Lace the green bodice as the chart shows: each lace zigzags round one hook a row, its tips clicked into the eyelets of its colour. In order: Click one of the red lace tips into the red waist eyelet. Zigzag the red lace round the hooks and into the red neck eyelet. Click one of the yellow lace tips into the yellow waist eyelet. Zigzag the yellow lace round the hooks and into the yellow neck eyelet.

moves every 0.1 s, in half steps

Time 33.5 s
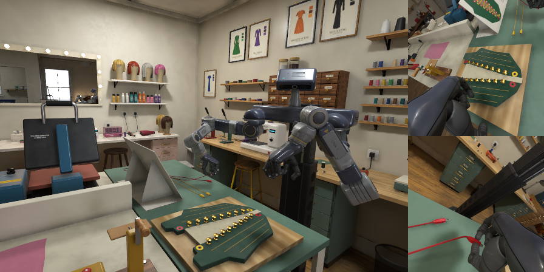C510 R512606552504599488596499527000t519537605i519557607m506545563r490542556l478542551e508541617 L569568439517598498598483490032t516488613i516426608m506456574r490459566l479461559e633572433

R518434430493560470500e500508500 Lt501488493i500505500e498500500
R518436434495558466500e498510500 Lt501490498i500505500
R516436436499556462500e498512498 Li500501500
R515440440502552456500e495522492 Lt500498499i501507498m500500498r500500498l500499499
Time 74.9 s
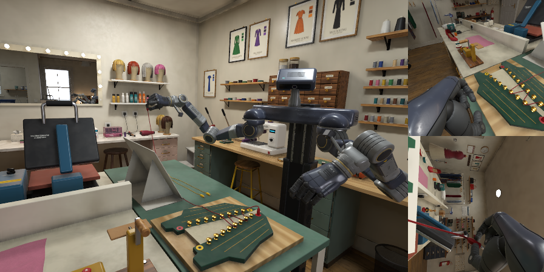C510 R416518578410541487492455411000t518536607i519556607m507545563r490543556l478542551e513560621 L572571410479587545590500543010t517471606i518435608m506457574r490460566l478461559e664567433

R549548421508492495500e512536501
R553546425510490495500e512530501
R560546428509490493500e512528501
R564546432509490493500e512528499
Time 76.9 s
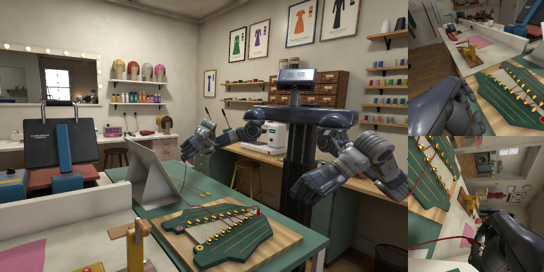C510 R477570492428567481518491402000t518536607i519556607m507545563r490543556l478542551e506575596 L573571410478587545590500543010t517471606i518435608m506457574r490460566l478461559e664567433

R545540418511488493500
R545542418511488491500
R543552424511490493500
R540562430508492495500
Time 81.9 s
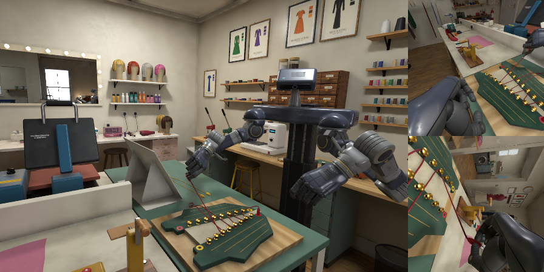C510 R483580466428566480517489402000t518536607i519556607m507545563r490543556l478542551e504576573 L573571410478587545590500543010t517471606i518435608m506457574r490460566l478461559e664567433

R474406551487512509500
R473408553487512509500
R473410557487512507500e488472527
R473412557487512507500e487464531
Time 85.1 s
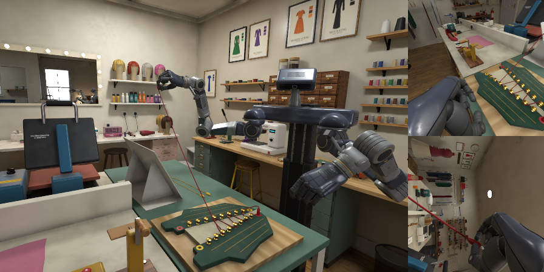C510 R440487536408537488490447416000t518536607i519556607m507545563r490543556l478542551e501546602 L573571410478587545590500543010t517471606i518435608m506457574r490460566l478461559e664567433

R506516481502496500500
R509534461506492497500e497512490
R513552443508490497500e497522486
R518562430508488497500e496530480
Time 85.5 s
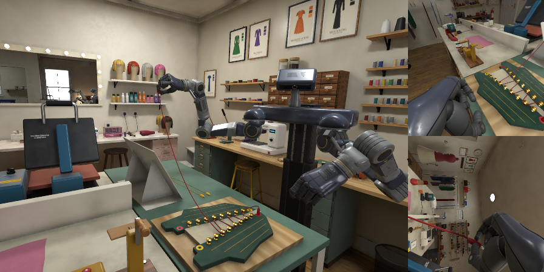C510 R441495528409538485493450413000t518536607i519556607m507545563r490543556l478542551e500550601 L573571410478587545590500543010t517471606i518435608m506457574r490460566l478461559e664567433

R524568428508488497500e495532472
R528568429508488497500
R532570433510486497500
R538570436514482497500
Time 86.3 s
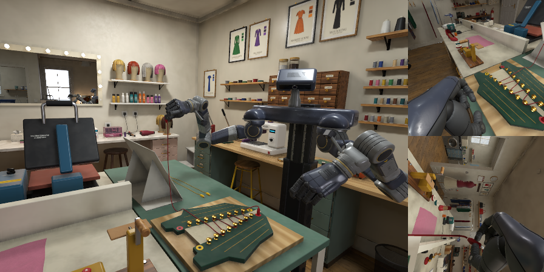C510 R457526498417547471513467407000t518536607i519556607m507545563r490543556l478542551e500563591 L573571410478587545590500543010t517471606i518435608m506457574r490460566l478461559e664567433

R545570444514480495500e502520480
R543570442514480495500e502520474
R539570440516478495500e500512474
R533570441518474494500e499508472
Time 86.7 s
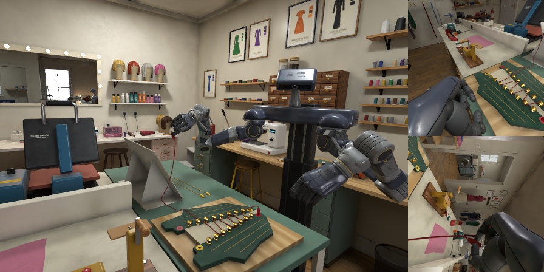C510 R466542484424554464527476407000t518536607i519556607m507545563r490543556l478542551e501567587 L573571410478587545590500543010t517471606i518435608m506457574r490460566l478461559e664567433

R527566445520472494500
R523562448520470494500
R519560448522470494500
R515558448521472492500
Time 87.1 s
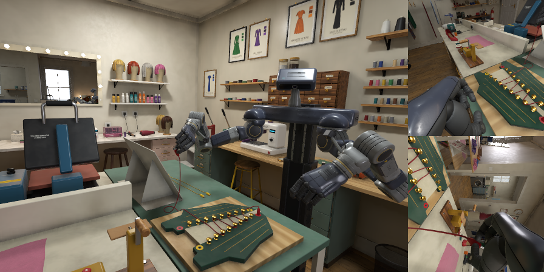C510 R472557471435563458546489412000t518536607i519556607m507545563r490543556l478542551e500567579 L573571410478587545590500543010t517471606i518435608m506457574r490460566l478461559e664567433

R514558453519472492500
R512560457520472494500
R512570461516478497500
R513582465510486497500e509520469
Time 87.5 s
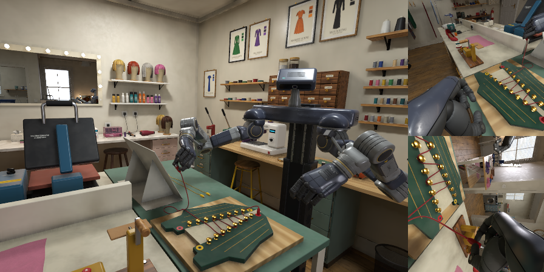C510 R475572461446572456563499422000t518536607i519556607m507545563r490543556l478542551e501567569 L573571410478587545590500543010t517471606i518435608m506457574r490460566l478461559e664567433

R514592473e515536485
R514596481500498500500e519546492
R515600485
R516598482
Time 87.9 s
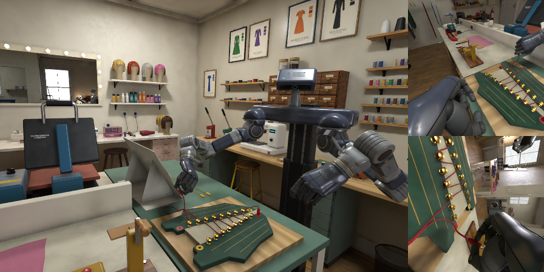C510 R478594455448573456565500424000t518536607i519556607m507545563r490543556l478542551e505576567 L573571410478587545590500543010t517471606i518435608m506457574r490460566l478461559e664567433

R525582470
R536560457
R545534444
R550514435e509490445
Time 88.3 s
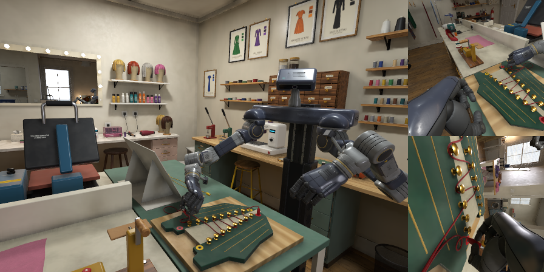C510 R485608445448573456565500424000t518536607i519556607m507545563r490543556l478542551e509582560 L573571410478587545590500543010t517471606i518435608m506457574r490460566l478461559e664567433

R550502433e507480441
R550498433
R550496433
R552496433i505480485
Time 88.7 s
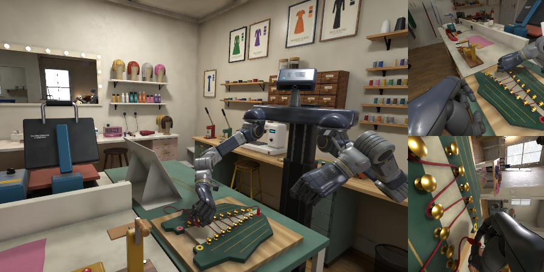C510 R496609430448573456565500424000t518536607i519556607m507545563r490543556l478542551e512578547 L573571410478587545590500543010t517471606i518435608m506457574r490460566l478461559e664567433

R550496433
R550498435
R547502442
R541508448
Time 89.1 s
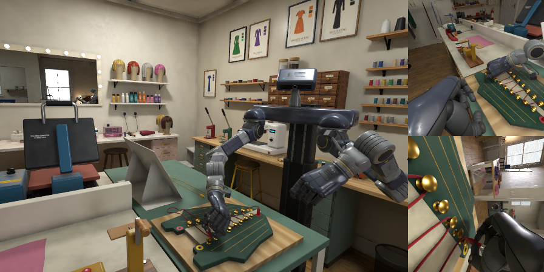C510 R507609415448573456565500424000t518536607i519556607m507545563r490543556l478542551e519574533 L573571409478587545590500543010t517471606i518435608m506457574r490460566l478461559e664567433

R534510455
R529510465
R516506482
hold
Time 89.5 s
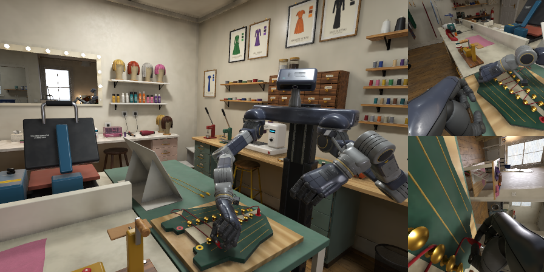C510 R513611406448573456565500424000t518536607i519556607m507545563r490543556l478542551e526572524 L573571409478587545590500543010t517471606i518435608m506457574r490460566l478461559e664567433

hold
hold
hold
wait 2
R500496504
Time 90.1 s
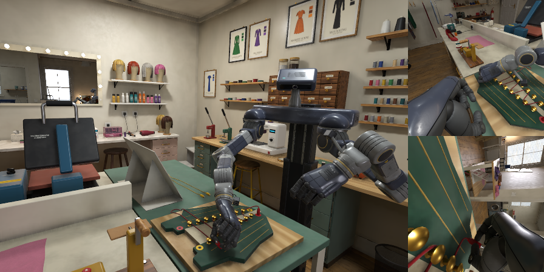C510 R513612406448573456565500424000t518536607i519556607m507545563r490543556l478542551e526572525 L573571410478587545590500543010t517471606i518435608m506457574r490460566l478461559e664567433

hold
hold
hold
R480498502
R460498500
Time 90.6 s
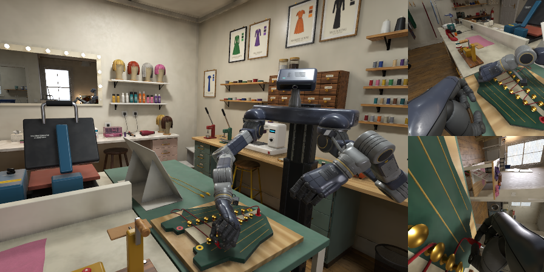C510 R511611406448573456565500424000t518536607i519556607m507545563r490543556l478542551e526571524 L573571410478587545590500543010t517471606i518435608m506457574r490460566l478461559e664567433

R454494506
R457488518e488488505
R459482536e470496525
R462480550
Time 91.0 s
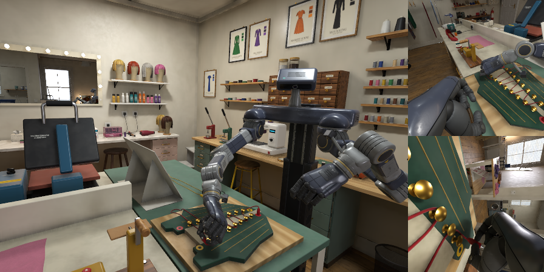C510 R501609409448573456565500424000t518536607i519556607m507545563r490543556l478542551e522569526 L573571409478587545590500543010t517471606i518435608m506457574r490460566l478461559e664567433

R462486564
R454490572
R451492577
R453482577
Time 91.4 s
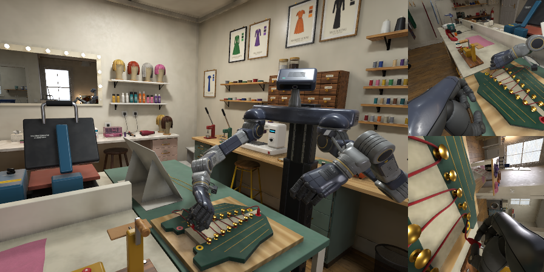C510 R491607424448573456565500424000t518536607i519556607m507545563r490543556l478542551e514574540 L573571410478587545590500543010t517471606i518435608m506457574r490460566l478461559e664567433

R457462576e467500561
R463442576e465488557
R469428573e469482553
R476422568500502496500
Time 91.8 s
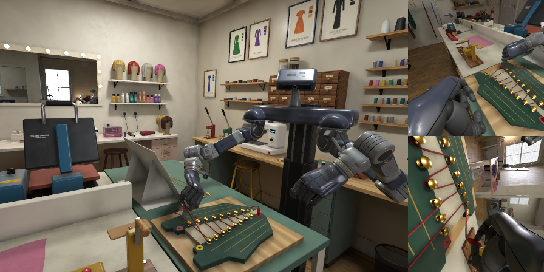C510 R483596440448573455565500424000t518536607i519556608m507545563r490543556l478542551e507574554 L573571410478587545590500543010t517471606i518435608m506457574r490460566l478461559e664567433

R487424555497502488500
R498434540496502478500
R505442528493502470500
R508450521491504465500
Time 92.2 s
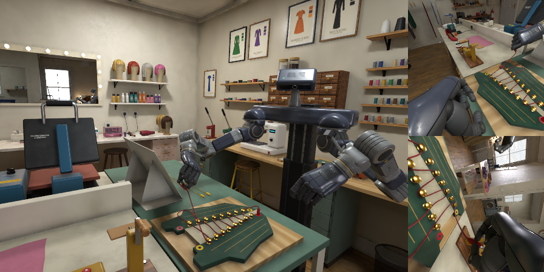C510 R482581449458578453563488423000t518536607i519556608m507545563r490543556l478542551e504571560 L573571410478587545590500543010t517471606i518435608m506457574r490460566l478461559e664567433

R512450521491504463500
R516448521491504465500
R516446521491504465500e497494508
R516448523491504465500e497496510
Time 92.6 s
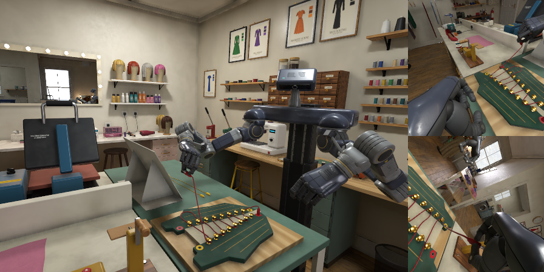C510 R485570453479583449554466423000t518536607i519556608m507545563r490543556l478542551e503571562 L573571410478587545590500543010t517471606i518435608m506457574r490460566l478461559e664567433

R514450523489502465500e499500508
R512452523489502465500
R510454523491504465500
R510460521491504467500
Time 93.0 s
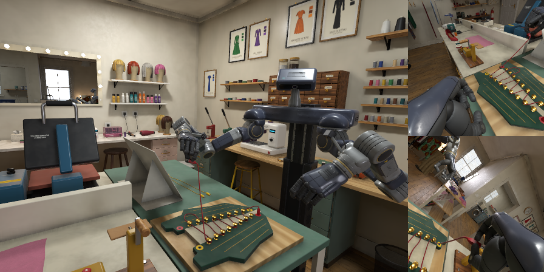C510 R489560457500582443540447425000t518536607i519556608m507545563r490543556l478542551e503572564 L573571410478587545590500543010t517471606i518435608m506457574r490460566l478461559e664567433

R506468520491502465500
R504474518491502463500
R501478516491504463500
R501480516491504465500
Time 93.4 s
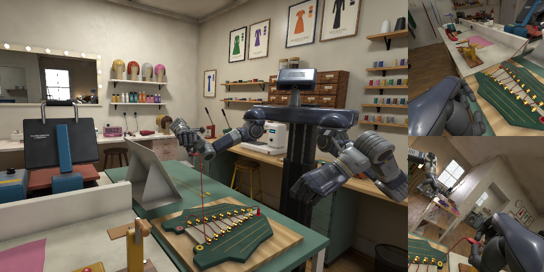C510 R490553461521575437522433429000t518536607i519556608m507545563r490543556l478542551e505575565 L573571410478587545590500543010t517471606i518435608m506457574r490460566l478461559e664567433

R501482516489504465500
R501482516489504465500 L498496504500502500500
R501484516491504465500e509520509 L481486516494508503500
R499484516491504465500 L462476528488516505500
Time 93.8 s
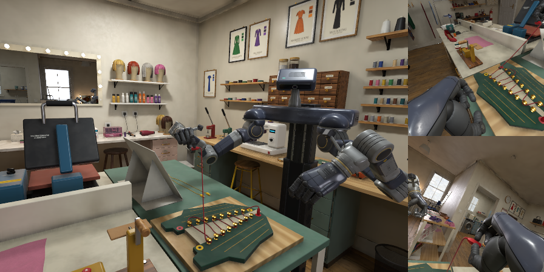C510 R491549463537562431500425434000t518536607i519556608m507545563r490543556l478542551e507581567 L571570411479587544591501541010t517471606i518435608m506457574r490460566l478461559e663567432

R499486516491502465500 L445468537482522506500
R499484516489502465500 L434462544478526506500
R499486516489504465500 L430458549477528508500e444466483
R500486518491504465500t502522484i504480486 L432456548477528508500
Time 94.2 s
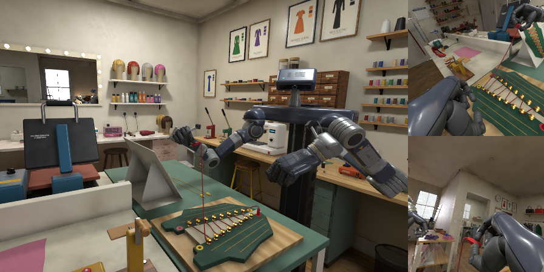C510 R491545466550544426478423440000t518536607i519556608m507545563r490543556l478542551e511587569 L557562419482592534597511521010t517471606i518435608m506457574r490460566l478461559e652561429

R502486518491504465500 L432456548479528508500
R501486516491504465500 L430458549479528510500
R501488514491502465500 L430458549477528510500
R501488514489502465500 L430458549477528508500e434460502
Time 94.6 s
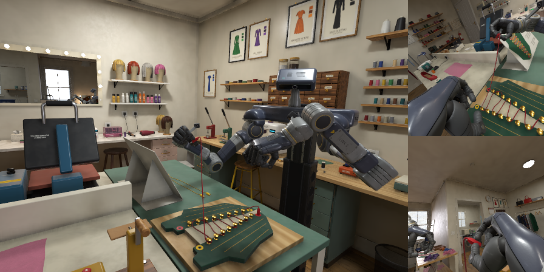C510 R491542469557527422458428445000t517537607i519556608m507545563r490543556l478542551e516593570 L543554428483596524598518500010t517471606i518435608m506457574r490460566l478461559e638554427

R503488516489504465500 L430458549479530508500e430454506
R503488516491504465500 L432458548479530508500e429458513
R503488516491504465500 L432458548477528510500e425458517
R503486516491504467500e514512503 L432458548477528510500e426458525
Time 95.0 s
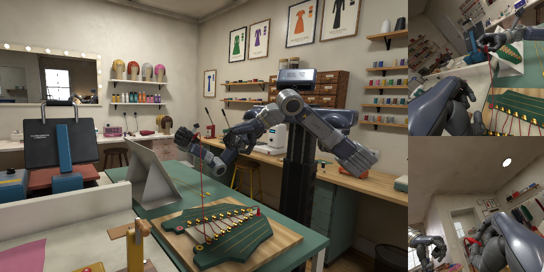C510 R491539472559505419438438451000t517537607i519556608m507545563r490543556l478542551e522599572 L527545437481598511594521475010t517471606i518435608m506457574r490460566l478461559e622544430

R503486516491502471500e517516511 L434458548477528508500e426456531
R501484516492502475500 L434458548477528508500e425458539
R500476520495502484500i504480484 L432458548477528510500e426454545
R498472520 L434460546477528510500e430452551
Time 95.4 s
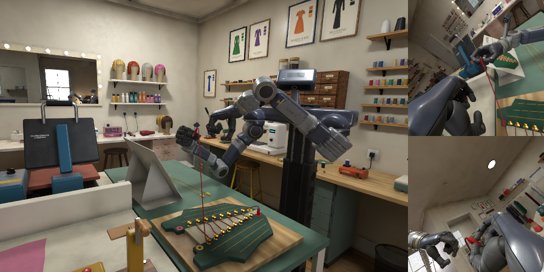C510 R491534476556487418425451456000t517537607i519556608m507545563r490543556l478542551e524602574 L510535448475597497583519448010t517471606i518435608m506457574r490460566l478461559e606533438

R504498500 L446466541477528508500
R510532477 L455474536479528508500
R511546467 L455478536479528510500
R509540469 L453484540479528510500
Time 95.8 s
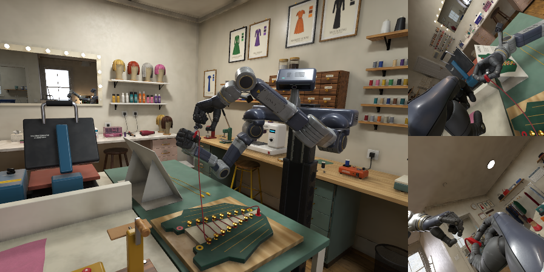C510 R492539473556486418425450457000t517537607i519556608m507545563r490543556l478542551e527603572 L497529457468594487569514428010t517471606i518435608m506457574r490460566l478461559e593525450

R507522483 L455496552479528508500
L459510558479526508500
L470514547483520508500
L483512530486516505500
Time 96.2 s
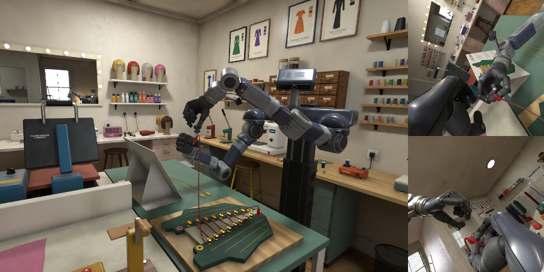C510 R492542471556486418425450457000t517537607i519556608m507545563r490543556l478542551e528604571 L487530467460589480553505415010t517471606i518435608m506457574r490460566l478461559e585522461

L495506512
L504502504498502502500
L506500499
hold
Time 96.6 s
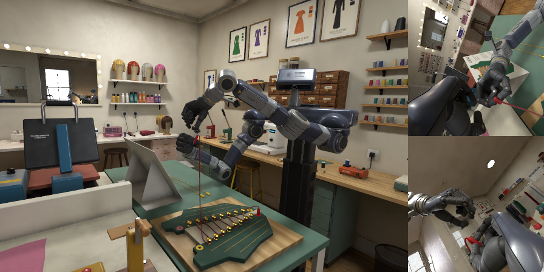C510 R492542471556487418425450456000t517537607i519556608m507545563r490543556l478542551e528604571 L486531469458588479549503413010t517471606i518435608m506457574r490460566l478461559e584522463

hold
hold
hold
R506498497 L508498499
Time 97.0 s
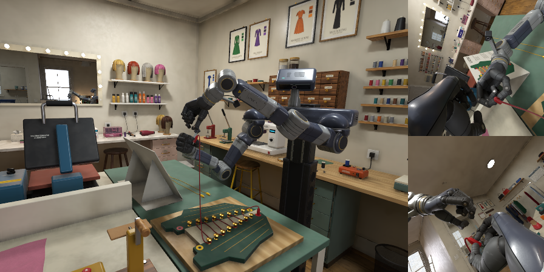C510 R492542471556486418425450457000t517537607i519556608m507545563r490543556l478542551e528604571 L486531469458588479550503413010t517471606i518435608m506457574r490460566l478461559e584522463

hold
L508500499
L506500499
hold
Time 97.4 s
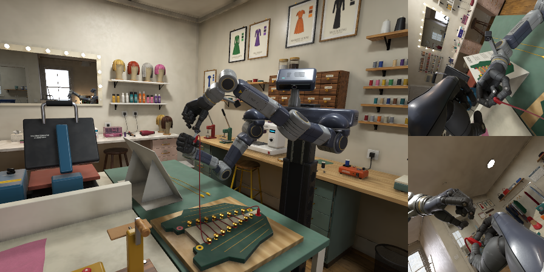C510 R492542470556487418425450456000t517537607i519556608m507545563r490543556l478542551e528604571 L486531468458588479550503413010t517471606i518435608m506457574r490460566l478461559e584522462

hold
hold
R506498497 L506498499 B500500499
R509498493500498500500 L510498495 B500500497
R511500489 L513498489500498500500 B500500494
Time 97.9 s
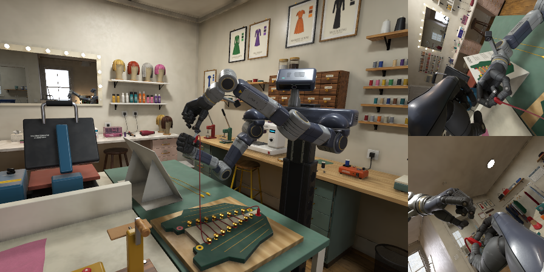C510 R493542470556486418425450456000t517537607i519556608m507545563r490543556l478542551e528604571 L486531469458588479549503413010t517471606i518435608m506457574r490460566l478461559e584522462

R515498485500496500500 L516500482500496500500 B501500490
R518498480500494500500 L520500478500494500500 B501501487
R520498474500494500500 L522500474500494500500e520504472 B501501485
R523498470500494500500 L525498470500492500500 B501501483
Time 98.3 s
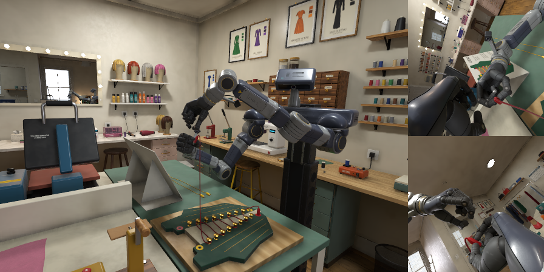C510 R492542470556486419425451456000t517537607i519556608m507545563r490543556l478542551e528603571 L486531468458588479549503413010t517471606i518435608m506457574r490460566l478461559e584524457

R527498469500492502500 L529498467500492500500 B501501481
R527498467500492500500t503521485i505479483 L529500467500492500500 B501501479
R527498465500492500500e488490483 L529500465500492500500 B502501478
R527500465502492500500 L529498465500492500500 B502501478
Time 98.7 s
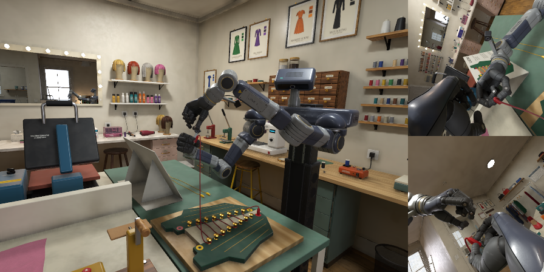C510 R493542470556486418425450456000t517537607i519556608m507545563r490543556l478542551e528602573 L486531468458588479549503413010t517471606i518435608m506457574r490460566l478461559e583526452

R527500465502492500500 L529498463500490500500 B501501479
R527498465500492500500 L529498465500492500500 B501501479
R527496469500492500500 L529498469500492500500 B501501480
R524498474500492500500 L526500472500492500500e522500476 B501501482
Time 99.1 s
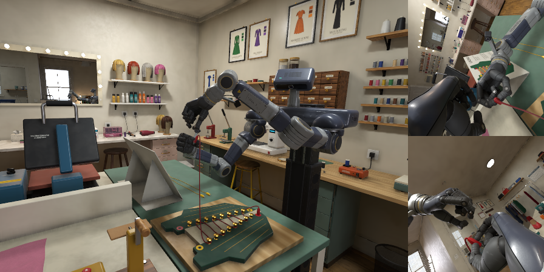C510 R492542470556487418425451456000t517537607i518556608m507545563r490543556l478542551e528600574 L486531469458588479550503413010t517471606i518435608m506457574r490460566l478461559e581528447

R520500476500494500500 L520500476500494500500 B501501485
R516498480500496502500 L516498480500496500500 B501501488
R513498485500496502500 L515498485 B501500490
R511498489 L511498491500498500500 B501500493
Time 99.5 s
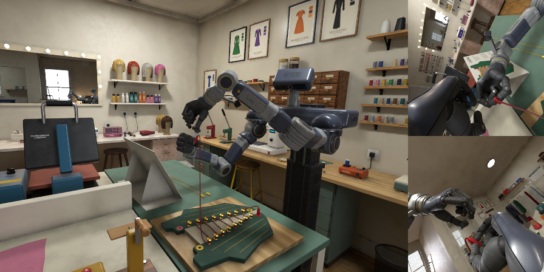C510 R492542470556487418425450456000t517537607i518556608m507545563r490543556l478542551e528599574 L486531469458588479549503413010t517471606i518435608m506457574r490460566l478461559e580528444

L506500497
L504500500
hold
hold
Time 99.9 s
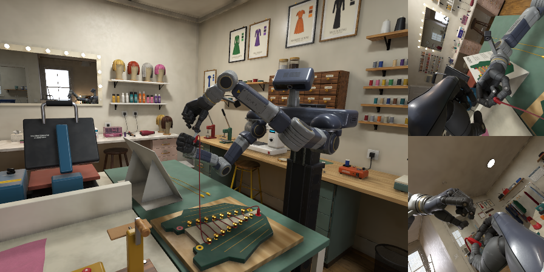C510 R492542470556487418425450456000t517537607i518556608m507545563r490543556l478542551e528599574 L486531468458588479549503413010t517471606i518435608m506457574r490460566l478461559e580528444

hold
hold
hold
hold
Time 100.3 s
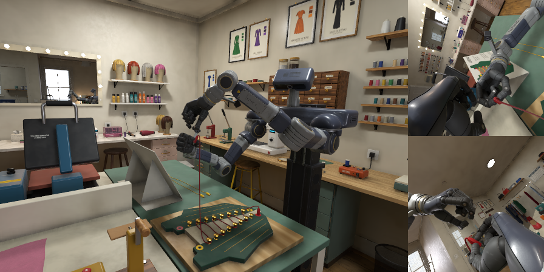C510 R492542470556487418425450456000t517537607i518556608m507545563r490543556l478542551e528599574 L486531468458588479549503413010t517471606i518435608m506457574r490460566l478461559e580528444

hold
hold
L512514505504502504500
L523528510511506505500
L527530510511506505500
